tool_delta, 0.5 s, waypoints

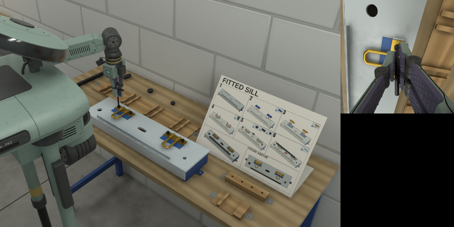R -222 836 1307, 0 100 0, 49 0 87, 5. Base. Camera 976, 0 59 81, 100 -1 0

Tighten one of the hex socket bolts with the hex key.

R498503501499502602495 B500500500
